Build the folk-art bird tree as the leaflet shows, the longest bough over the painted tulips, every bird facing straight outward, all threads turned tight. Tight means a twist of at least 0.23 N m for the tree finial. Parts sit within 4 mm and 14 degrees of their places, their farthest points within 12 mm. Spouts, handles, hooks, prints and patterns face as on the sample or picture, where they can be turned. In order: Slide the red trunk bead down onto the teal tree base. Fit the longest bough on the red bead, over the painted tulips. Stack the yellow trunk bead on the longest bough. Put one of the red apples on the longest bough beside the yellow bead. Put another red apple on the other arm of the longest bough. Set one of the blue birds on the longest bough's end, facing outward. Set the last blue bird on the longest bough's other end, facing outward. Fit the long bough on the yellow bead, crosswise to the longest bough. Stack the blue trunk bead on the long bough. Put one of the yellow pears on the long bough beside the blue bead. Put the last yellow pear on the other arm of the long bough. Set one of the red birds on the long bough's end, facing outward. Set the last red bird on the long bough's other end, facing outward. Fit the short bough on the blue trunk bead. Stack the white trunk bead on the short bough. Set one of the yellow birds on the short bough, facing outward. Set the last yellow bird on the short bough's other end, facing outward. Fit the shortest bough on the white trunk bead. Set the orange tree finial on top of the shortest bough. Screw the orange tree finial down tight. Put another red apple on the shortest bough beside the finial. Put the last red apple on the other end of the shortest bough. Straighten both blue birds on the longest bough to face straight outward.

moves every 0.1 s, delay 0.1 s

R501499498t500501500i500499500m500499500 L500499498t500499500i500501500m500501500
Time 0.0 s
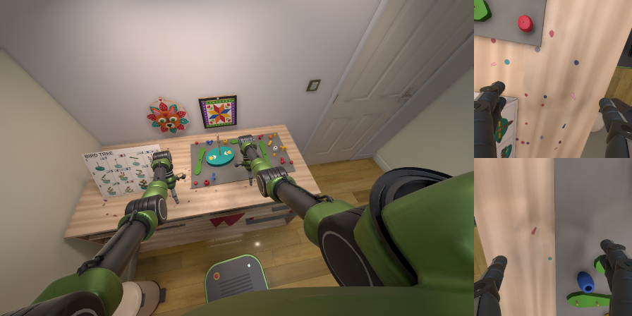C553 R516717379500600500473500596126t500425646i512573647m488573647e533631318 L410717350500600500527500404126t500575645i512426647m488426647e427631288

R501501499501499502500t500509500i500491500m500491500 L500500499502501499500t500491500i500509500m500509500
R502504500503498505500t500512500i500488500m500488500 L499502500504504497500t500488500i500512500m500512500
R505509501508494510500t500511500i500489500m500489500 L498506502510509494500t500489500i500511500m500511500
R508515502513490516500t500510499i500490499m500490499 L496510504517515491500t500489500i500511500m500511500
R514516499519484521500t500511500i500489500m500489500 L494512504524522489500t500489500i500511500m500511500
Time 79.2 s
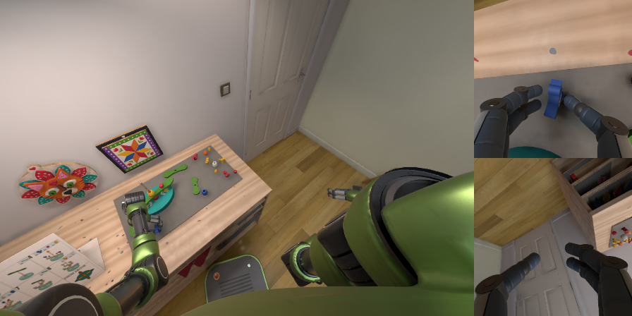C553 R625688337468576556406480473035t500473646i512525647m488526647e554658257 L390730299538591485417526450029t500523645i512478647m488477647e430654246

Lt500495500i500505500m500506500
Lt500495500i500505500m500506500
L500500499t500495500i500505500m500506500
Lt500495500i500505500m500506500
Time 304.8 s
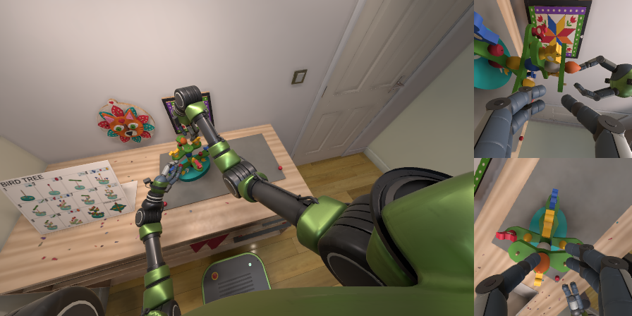C553 R447638385500600499586500449034t500474646i512525647m488525647e510623315 L428655347532523592513403520027t500523646i512479647m488479647e450657216

R579535517497495500500 L475535479455509523500
R579536517496494500500 L476534480453510523500
R579536517496494500500 L476533480453512522500
R580536515496493500500 L476534480452513520500
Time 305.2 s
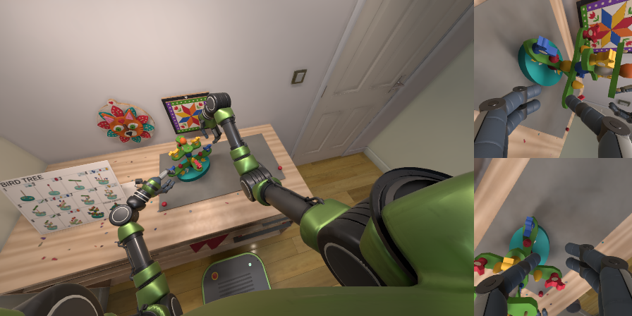C553 R472650391500600496589498454034t500474646i512525647m488525647e524631315 L420668339528570565540430559034t500526646i512475647m488475647e445658225

R580536512496493501500 L475535480452515518500
R581537506495492501500 L474538479453515516500
R581537500495492501500 L472543477455516514500
R581537493495492501500 L474544476462513511500
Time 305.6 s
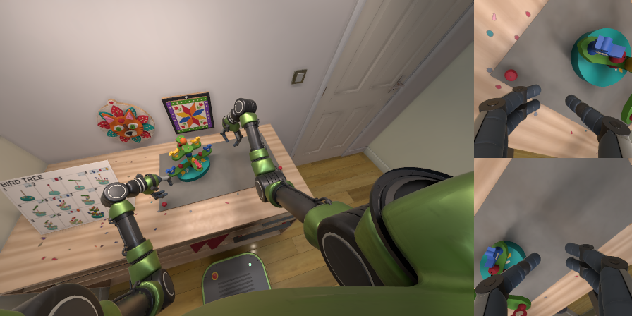C553 R498662395499600491592497461034t500474646i512525647m488525647e537635314 L411681331518597516561476576034t500526646i512475647m488475647e434656241

R580535488495493501500 L479539479473510507500
R579535483495493501500 L487530485
R579535481496493501500 L493519491494502502500
R579536481496494500500 L497511495
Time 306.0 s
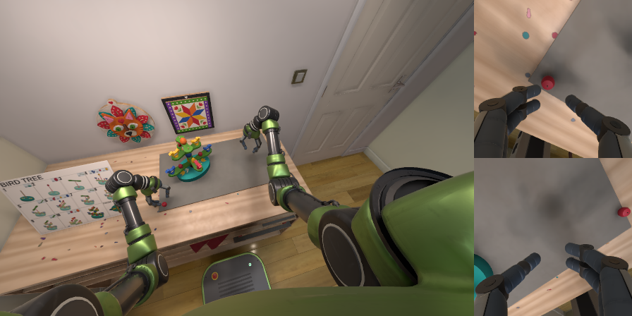C553 R524674391499599485595496469034t500474646i512525647m488525647e549640310 L404694324511598485569503572034t500526646i512475647m488475647e431654247

R579536481497495500500
R577535482497496500500 L500502499500500500500
R572536482498496500500
R562533485
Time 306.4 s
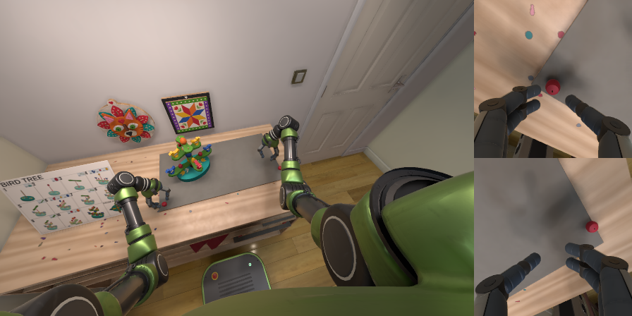C553 R550686386499598482597496475034t500474646i512525647m488525647e558642306 L404696324510598484569504572034t500526646i512475647m488475647e430654248

R545527489
R528520492
R514513495500500500500
R507508497
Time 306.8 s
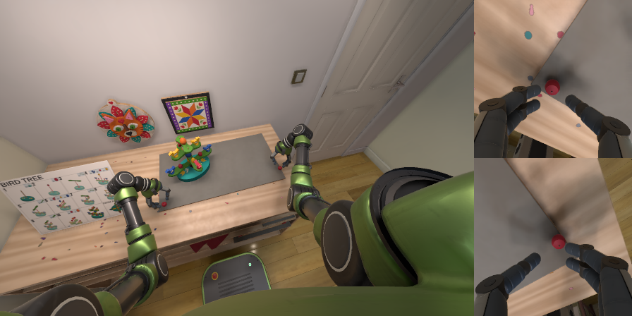C553 R564695383499598481597496477034t500474646i512525647m488525647e563642305 L404696324511598484569504572034t500526646i512475647m488475647e430654247

hold
hold
hold
hold
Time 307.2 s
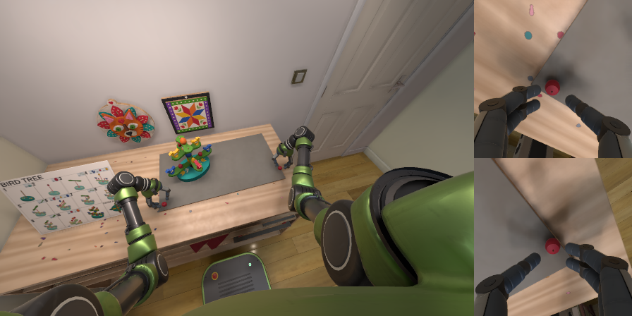C553 R566696383499598481597496477034t500474646i512525647m488525647e563642305 L404696324511598484569504572034t500526646i512475647m488475647e430654248

hold
R499499499
R498499499
hold
hold
R499499498
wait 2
R500503499
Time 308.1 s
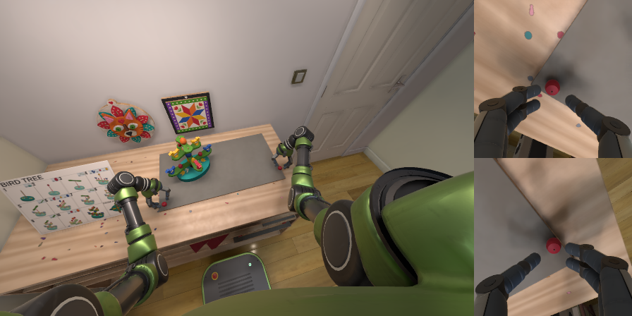C553 R565696382499598481597496477034t500474646i512525647m488525647e563642305 L404696324511598484569504572034t500526646i512475647m488475647e430654248

R501507500500500499500
R501513500
R501515500
R500515499
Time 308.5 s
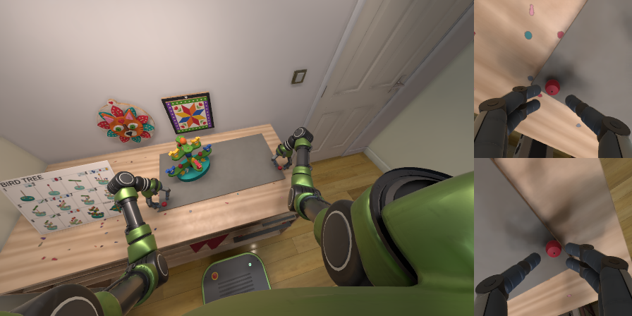C553 R565700383500598481597495477034t500474646i512525647m488525647e563642305 L404696324511598484569504572034t500526646i512475647m488475647e430654248

R500511499t500504500i500496500m500495500
R500507499t500505500i500495500
Rt500505500i500495500m500495500
Rt500505500i500495500m500495500
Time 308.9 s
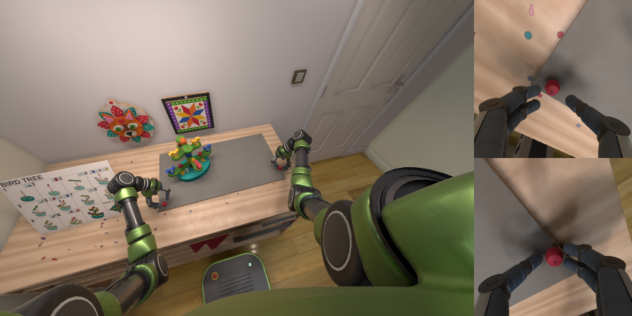C553 R566703383500598481597495477025t500479645i512521647m488520647e563642305 L404696324511598484569504572034t500526646i512475647m488475647e430654247

Rt500505500i500495500m500495500
Rt500505500i500495500m500495500
Rt500505500i500495500m500494500
Rt500501499i500499499m500499499
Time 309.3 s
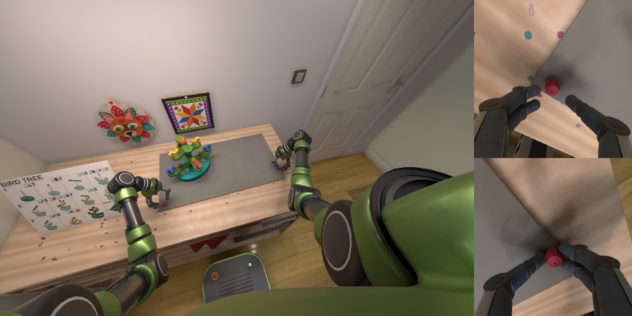C553 R566703383500598481597495477017t500482646i512517647m488516647e563642305 L404696324511598484569504572034t500526646i512475647m488475647e430654248

Rt500504498i500497498m500497498
Rt500506497i500496498m500496498
Rt500506498
hold
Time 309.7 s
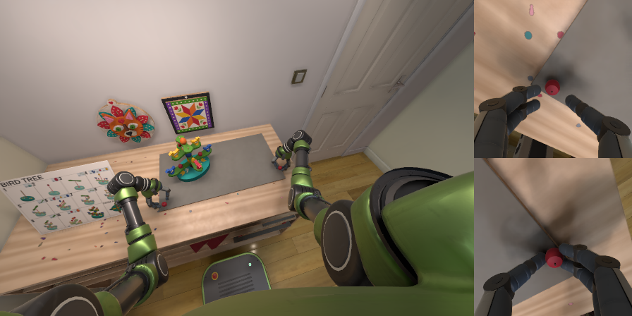C553 R566703383500598481597495477016t500483645i512517646m488516646e563642305 L404696324511598484569504572034t500526646i512475647m488475647e430654247

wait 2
R499496499
R499493499
R499486499
R497477498
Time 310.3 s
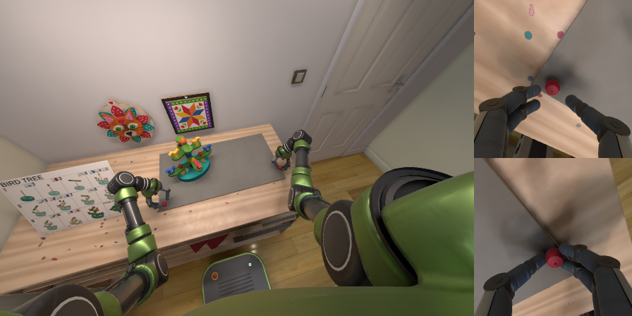C553 R565702383500598481597495477016t500483645i512517646m488516646e563642305 L404696324511598484569504572034t500526646i512475647m488475647e430654247

R485465497500499500500
R468456496
R448454495500497500500
R432456494501496500500
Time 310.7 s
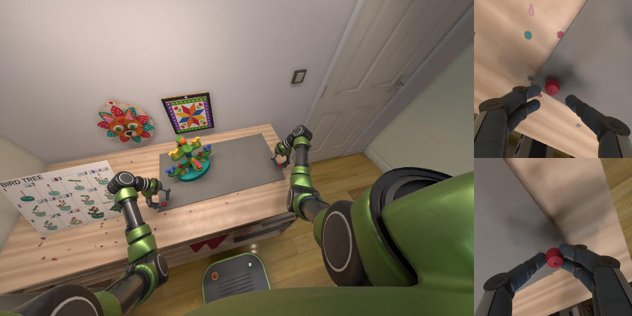C553 R557689382501598481597495478016t500483645i512517646m488516646e559643304 L404696324510598484569504572034t500526646i512475647m488475647e430654247

R423460493502495500500
R420461492503493500500
R420463492504492501500
R420463492504491501500
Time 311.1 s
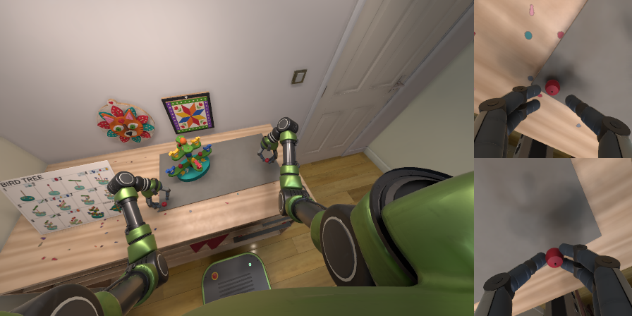C553 R536678380502599484599495484016t500483645i512517646m488516646e550644303 L404696324511598484569504572034t500526646i512475647m488475647e431654248

R420463492503490501500
R419462492502489501500
R419462492502489502500
R419462493501489502500
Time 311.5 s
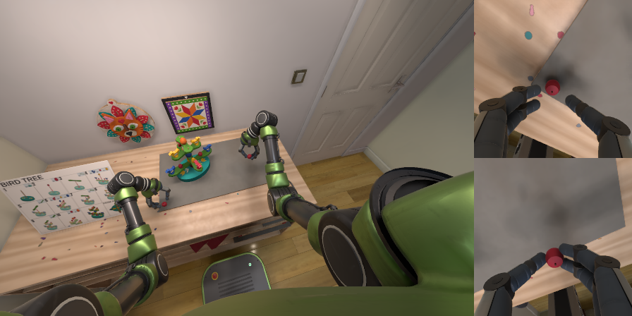C553 R506664378503599488600496496016t500483645i512517646m488516646e539642306 L404696324511598484569504572034t500526646i512475647m488475647e431654248

R420463493500489501500
R420462493499489501500
R420462492498490500500
R420462493498491500500
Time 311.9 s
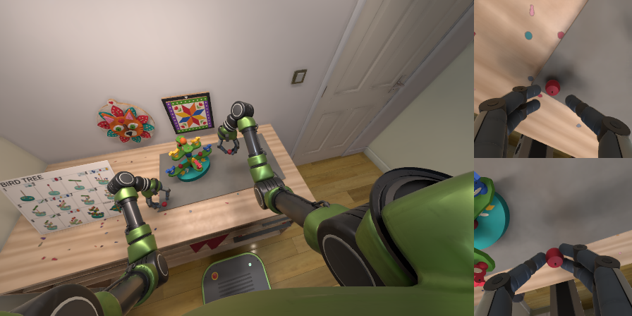C553 R480652375504599488600497509016t500483645i512517646m488516646e526634312 L404696324511598484569504572034t500526646i512475647m488475647e431654247

R420463493496492499500
R421463493496494499500
R427467493496495499500
R437473494497497499500
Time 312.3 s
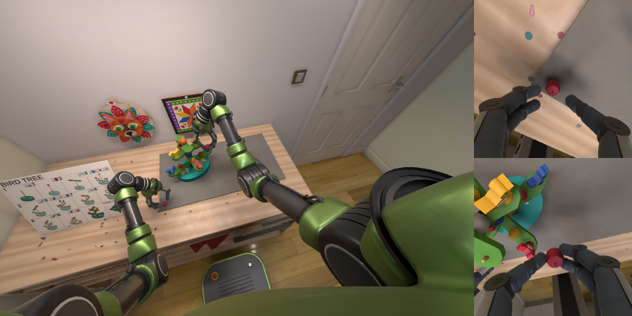C553 R457642374507598484599496516016t500483645i512517646m488516646e510619318 L404696324511598484569504572034t500526646i512475647m488475647e431654247

R453483495
R468492496
R483498497
R492501498
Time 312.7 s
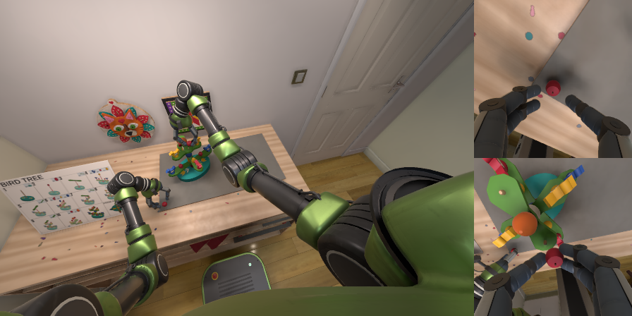C553 R441637372508598482598495518016t500483645i512517646m488516646e503610320 L404696324511598484569504572034t500526646i512475647m488475647e431654247

hold
hold
hold
hold
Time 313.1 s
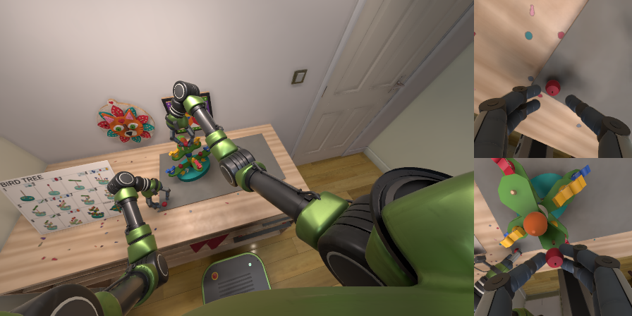C553 R439637372508598482598495518016t500483645i512517646m488516646e502610320 L404696324511598484569504572034t500526646i512475647m488475647e431654247

hold
hold
R504500499
hold
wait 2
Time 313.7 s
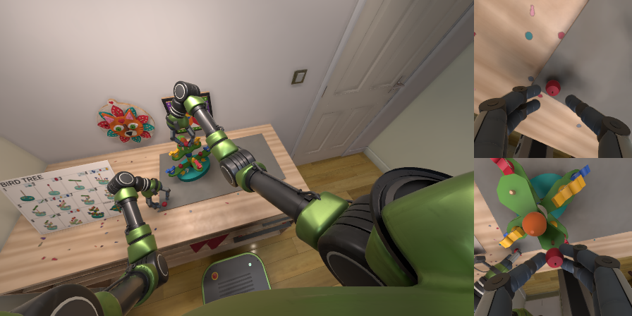C553 R440638372508598482598495518016t500483645i512517646m488516646e502611320 L404696324511598484569504572034t500526646i512475647m488475647e431654247

hold
R501502501 L501503499500501500500
R501504502 L501508499
R502507502 L502513499
R502508501 L502516500
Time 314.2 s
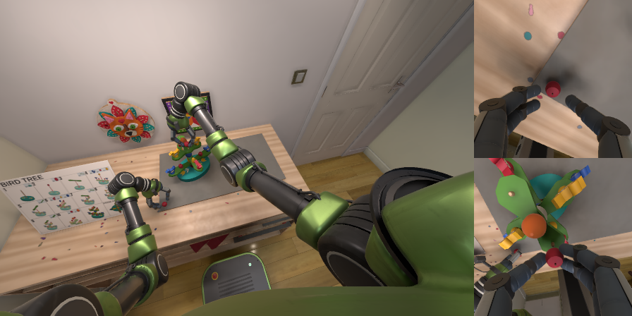C553 R440639373508598482598495518016t500483645i512517646m488516646e502610320 L404698324511598484570504571034t500526646i512475647m488475647e431654247

R502508499 L501515500
R501508499 L501512499t500495500i500506500m500505500
R501507499 L501507499
R502507499 Lt500495500i500506500m500506500
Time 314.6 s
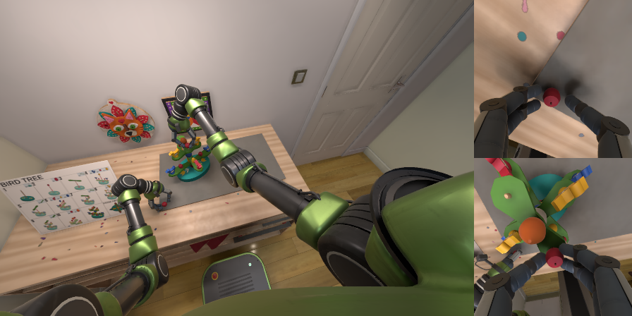C553 R440642373508598482598495518016t500483645i512517646m488516646e503611319 L404703324511598484570504571028t500523646i512479647m488478647e431654247

R502506499 Lt500495500i500507500m500506500
Lt500495500i500507500m500506500
R502502500 Lt500495500i500507500m500506500
Lt500499500i500502499m500506500
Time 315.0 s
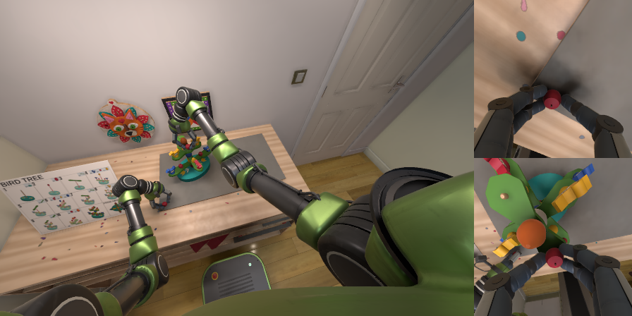C553 R440644373508598482598495518016t500483645i512517646m488516646e503612319 L404703324511598484570504571018t500518646i512484648m488484647e431654247

Lt500497499i500504498m500502499
L501500500t500493497i500506497m500504498
R502500499
Lm500504498
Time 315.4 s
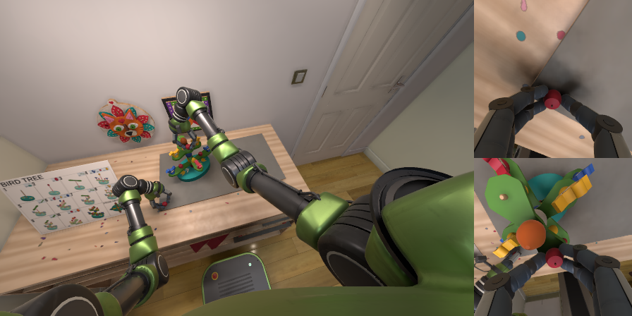C553 R440644373508598482598495518016t500483645i512517646m488516646e503612319 L404703324511598484570504571016t500518645i512485647m488485647e431654247

hold
Li500506498m500505498
Rt500502499i500498499m500498499 L501497499
R502498499t500499500i500499500m500499500 L501495499
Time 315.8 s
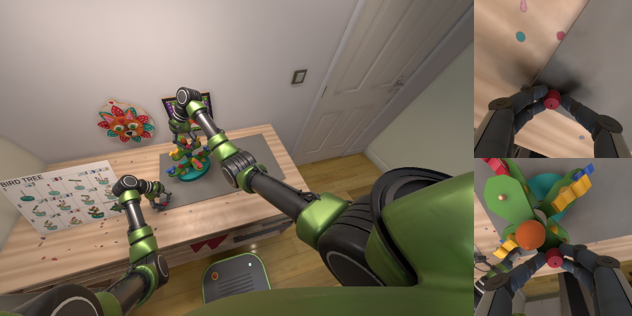C553 R440644373508598482598495518016t500483645i512517646m488516646e503612319 L404703324511598484570504571016t500518645i512485647m488485646e431654247

Rt500498500i500502500m500502500 L501487499
R501497499t500498500i500503500m500503500 L501478499
R501496499t500497500i500505500m500505500 L503462505
R501494499t500494500i500507500m500507500 L506444514501500501500
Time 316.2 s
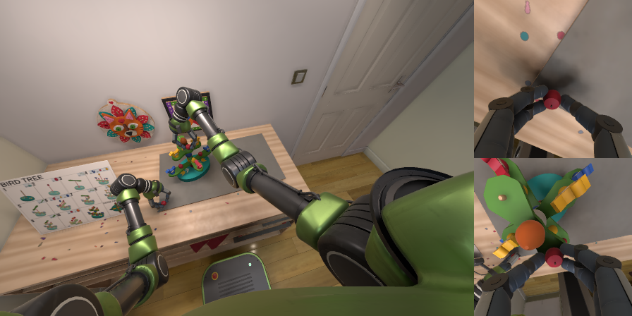C553 R440643373508598482598495518022t500480645i512519646m488519646e503612319 L404697324511598484570504571016t500518645i512485647m488485646e431654247

R505488499501500500500t500494500m500506500 L511431525502500502500
R510478499501500501500 L514424534505500503500
R527478498504500503500 L516423539508500504500
R551488497509500506500t500499500m500501500 L516422541511500505500
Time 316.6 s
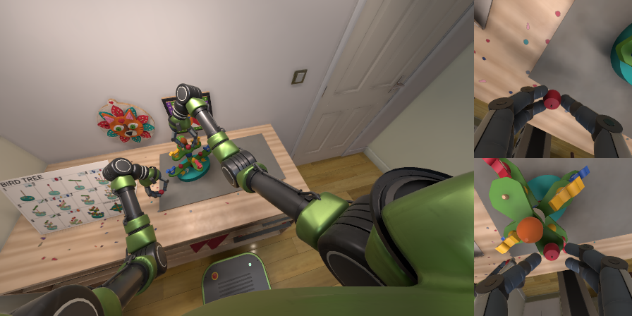C553 R443638373507598484598496518033t500474645i512525646m488525646e504613319 L407674334508599488570503571016t500518645i512485647m488485646e428651257

R573503496514500508500 L517423541512500505500
R585514494518500509500 L518423541511500504500
R589519494520500508500t500492500i500508500m500508500 L519427545509500502500
R589522494521500506500 L520433552505500500500
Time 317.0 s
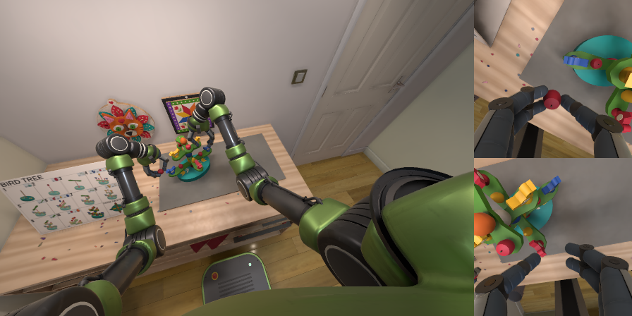C553 R470641372496600505598503518041t500471645i512528646m488528647e520632311 L413647351502600502570497571016t500518645i512485647m488485646e426644270

R588523494520500503500 L522446562498500498500
R587523495517501500500 L524461572491500496500
R587523496512505499500 L525477577487500495500
R587523497506513500500 L525491576486500495500
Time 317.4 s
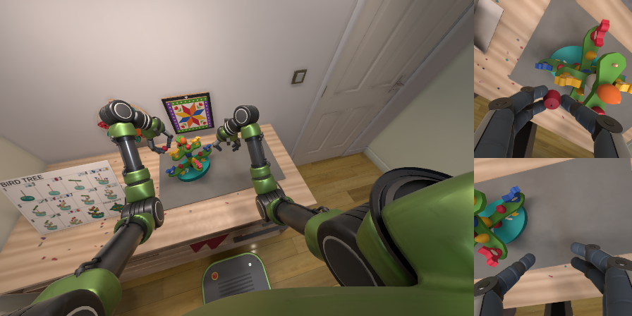C553 R498649372495597523599502516049t500466645i512533646m488533647e537646297 L420634374507599492570501571016t500518645i512485647m488485646e424627292

R586522497498522503500 L522500564489500496500
R583521497489532506500 L517506546493500498500
R579519498482539508500 L510508528
R573518499477543510500 L505508514
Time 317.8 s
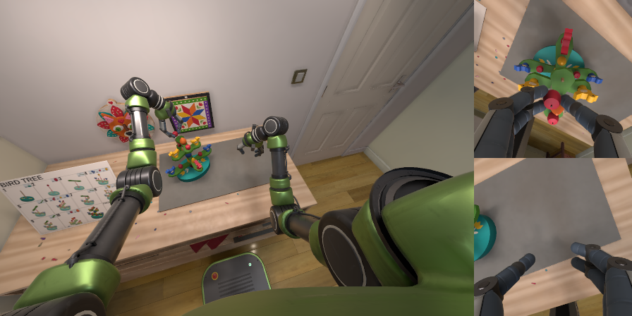C553 R522655371495599516599507486049t500466645i512533646m488533647e548651289 L425635388509598483570506571016t500518645i512485647m488485646e426608305

R569517499476544511500 L501506505
R567517499476544511500 L500504501
R569517499478545511500
R574518498480546510500
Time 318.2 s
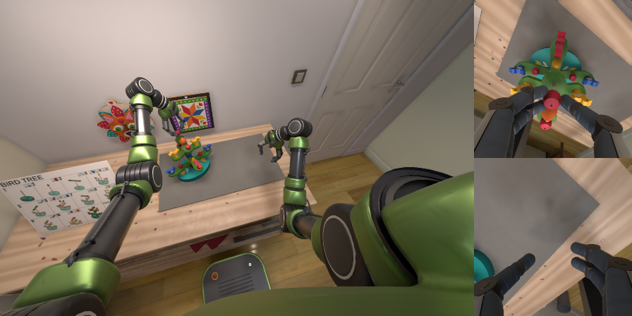C553 R547662371482598491574508433049t500466645i512533646m488533647e556651290 L425637390509598483570505571016t500518645i512485647m488485646e426607306

R578519498484543509500
R579520497487537507500
R571518497491528505500
R556514497495518503500
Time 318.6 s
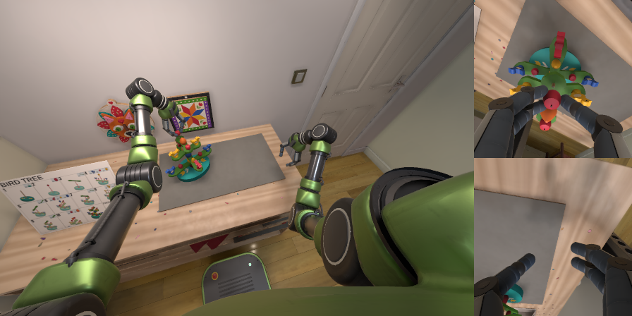C553 R571668371469594487541501409049t500466645i512533646m488533647e564650289 L425637390509598483570505571016t500518645i512485647m488485646e426608306

R538509497
R522505498
R511502499500501499500
hold
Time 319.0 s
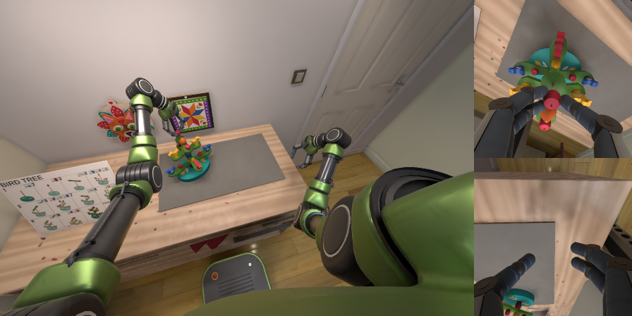C553 R579670371468594487536500407049t500466645i512533646m488533647e568649289 L425637390509598483570505571016t500518645i512485647m488485646e426607306

hold
hold
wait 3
R497498498 L499499498
hold
